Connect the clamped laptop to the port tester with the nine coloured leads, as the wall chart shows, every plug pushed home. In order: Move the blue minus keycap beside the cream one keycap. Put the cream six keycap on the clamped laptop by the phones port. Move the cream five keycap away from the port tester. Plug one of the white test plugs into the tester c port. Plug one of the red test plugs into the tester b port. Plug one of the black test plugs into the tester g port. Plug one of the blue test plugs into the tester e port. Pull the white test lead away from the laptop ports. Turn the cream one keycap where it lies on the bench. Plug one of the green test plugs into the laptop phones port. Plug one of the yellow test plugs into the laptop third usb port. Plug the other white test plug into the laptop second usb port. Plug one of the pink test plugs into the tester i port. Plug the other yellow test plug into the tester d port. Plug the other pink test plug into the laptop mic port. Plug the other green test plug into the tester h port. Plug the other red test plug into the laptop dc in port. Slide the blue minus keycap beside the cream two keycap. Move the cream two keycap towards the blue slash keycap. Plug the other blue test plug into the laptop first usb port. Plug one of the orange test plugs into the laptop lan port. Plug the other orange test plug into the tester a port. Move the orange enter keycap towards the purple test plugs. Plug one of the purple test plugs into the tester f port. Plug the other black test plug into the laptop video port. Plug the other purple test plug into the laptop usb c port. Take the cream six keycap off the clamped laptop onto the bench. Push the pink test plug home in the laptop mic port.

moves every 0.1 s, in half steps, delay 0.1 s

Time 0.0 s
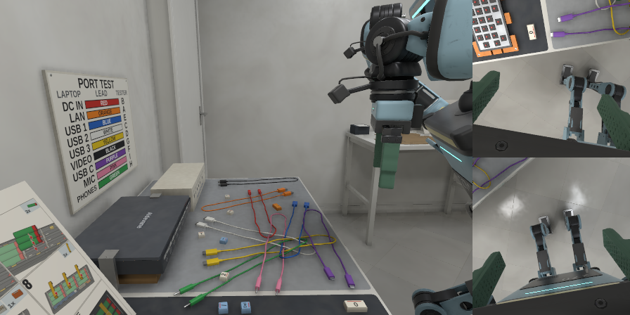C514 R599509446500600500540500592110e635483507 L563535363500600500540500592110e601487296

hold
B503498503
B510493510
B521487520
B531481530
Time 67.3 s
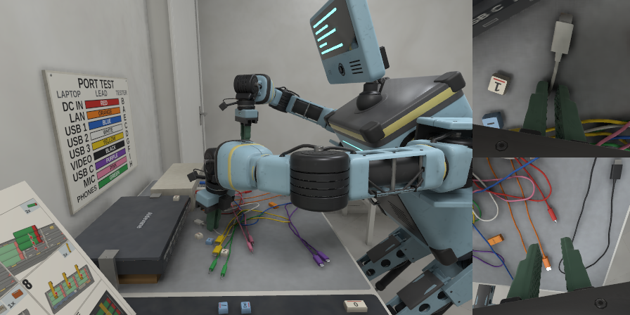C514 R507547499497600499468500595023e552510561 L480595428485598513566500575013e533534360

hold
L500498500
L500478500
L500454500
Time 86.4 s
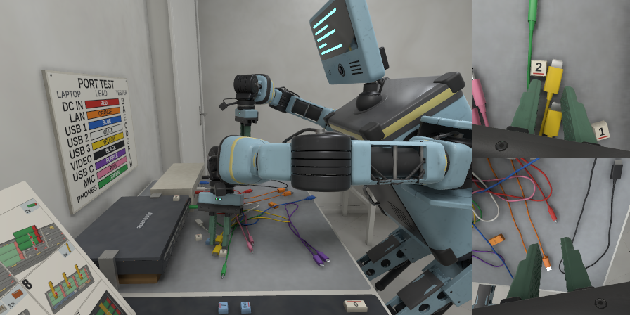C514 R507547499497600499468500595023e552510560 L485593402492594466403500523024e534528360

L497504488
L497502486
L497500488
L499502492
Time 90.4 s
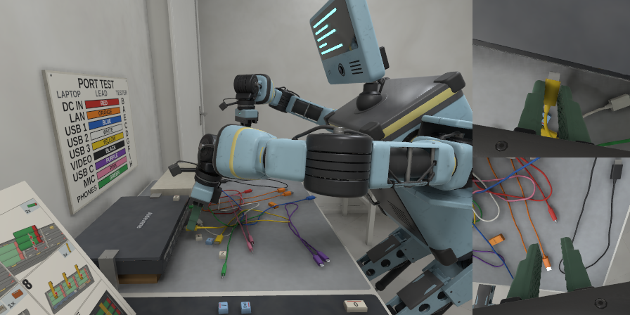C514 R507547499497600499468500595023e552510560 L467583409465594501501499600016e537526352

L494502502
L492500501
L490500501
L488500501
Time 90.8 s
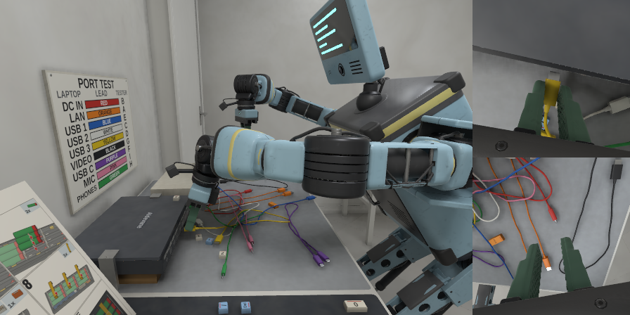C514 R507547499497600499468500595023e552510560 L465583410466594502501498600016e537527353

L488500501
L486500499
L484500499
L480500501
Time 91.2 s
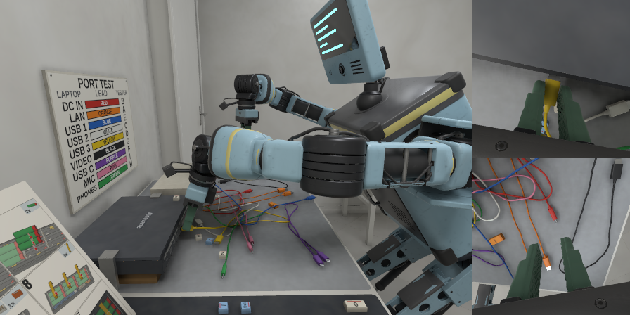C514 R507547499497600499468500595023e552510560 L464583410467594502502498600016e536527355

L478502500
hold
L486500499
hold
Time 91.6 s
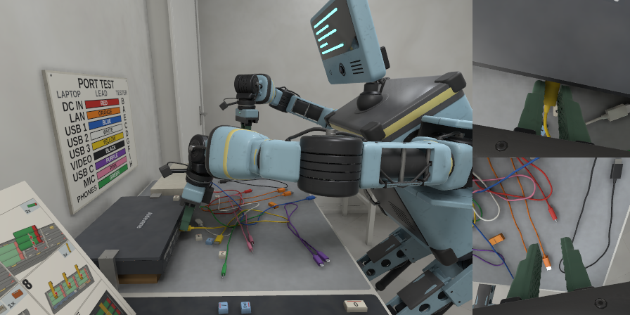C514 R507547499497600499468500595023e552510560 L463583410468595502502498600016e535527356

hold
L492500499
L498500500502500506510
L498500500502500504507
hold
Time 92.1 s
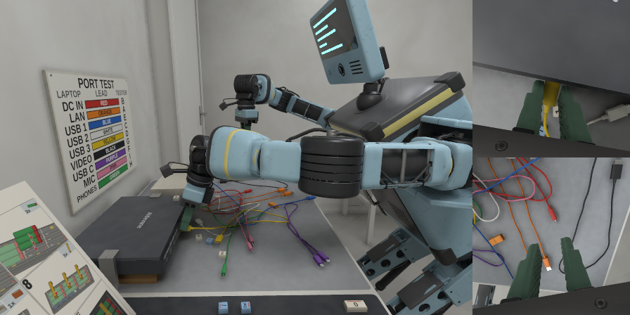C514 R507547499497600499468500595023e551510561 L462583410466594503502498600025e536527355

hold
hold
hold
L500484500
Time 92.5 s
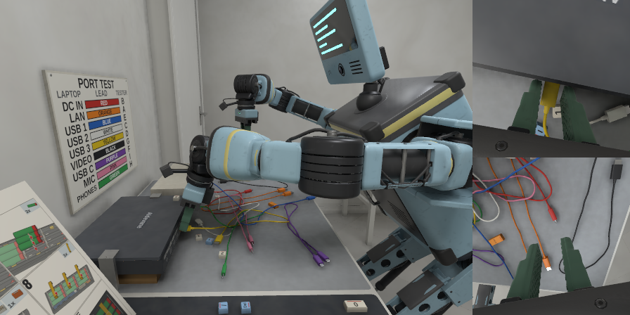C514 R507547499497600499468500595023e551510560 L463583410466594503502498600023e536527354

L502470502500502500500
L510472507498512500500
L517484513498524500504e505488490
L518494527500540500500e505494492
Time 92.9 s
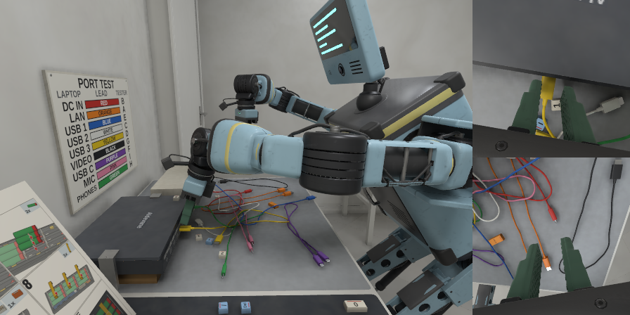C514 R507547499497600499468500595023e552510560 L465578411466594505511499599023e537525353

L517500539500554498500e498504502
L515502545498560500500e496510506
L513504547498560500500e493514512
L511506547500560500500e493514514
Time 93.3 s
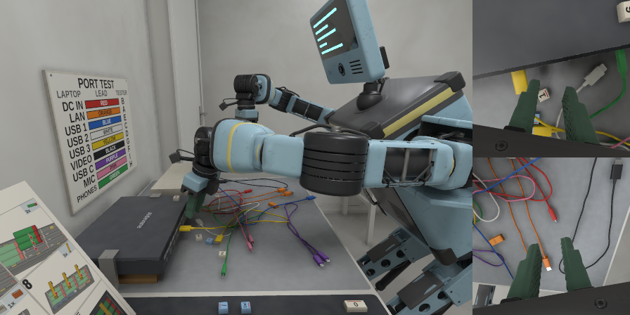C514 R507548499497600499468500595023e551510561 L468578421471594518552499585027e536527355

L511504545500558500500
L511506541498554500500
L510506537500548500500
L506504528500534500500
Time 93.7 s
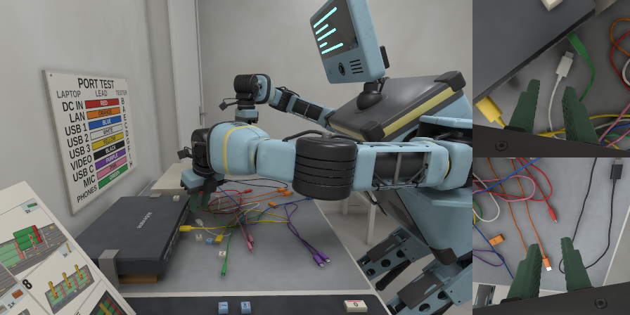C514 R507547499497600499468500595023e552510561 L470579430481594528582500557027e534530359

L505502518500518500500
L503502508500508500500
hold
L500500500
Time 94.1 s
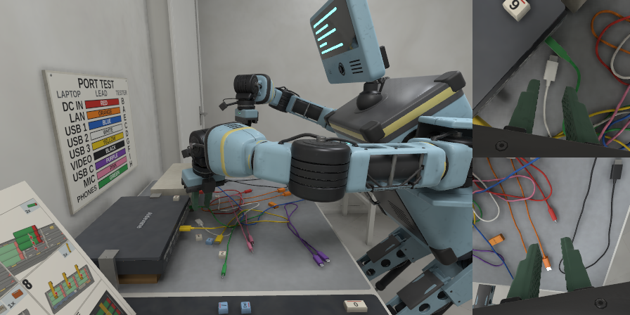C514 R507547499497600499468500595023e552510561 L471580432484594530587500549027e533531361

hold
L500502502500498500497
L498512506500494500497
L497524508500490502500
L495536510500486502500
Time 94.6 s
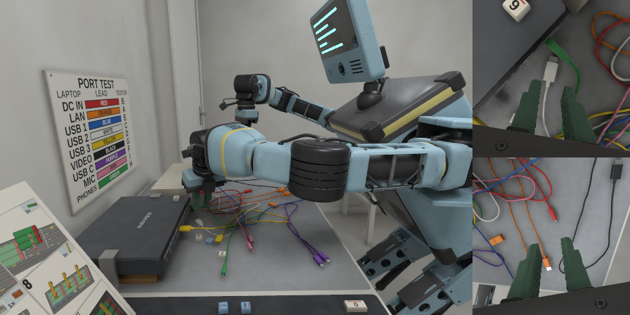C514 R507547499497600499468500595023e552510561 L471582433482594529585500552024e533532361

L493542512500484500500e497510510
L491546511
L491544511
L495532508
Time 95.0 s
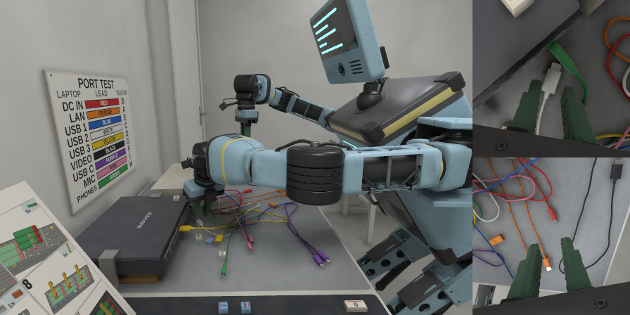C514 R507547499497600499468500595023e552510561 L469591436480594527581500559024e532535365

L498518504
L500508502
hold
hold
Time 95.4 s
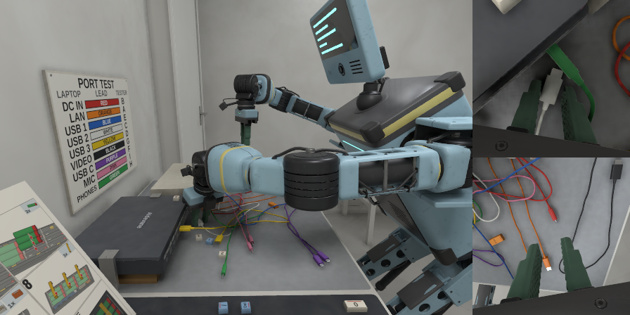C514 R507547499497600499468500595023e552510560 L469595437480594527581500559024e532537365

L500500500500500500476
hold
hold
hold
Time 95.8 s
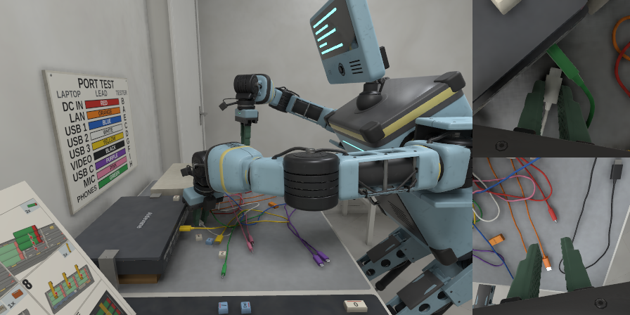C514 R507547499497600499468500595023e552510560 L469595437480594527581500559016e532537365

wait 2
L508492501
L518482499500498500500
L526468498500492500500
L528458498500484500500
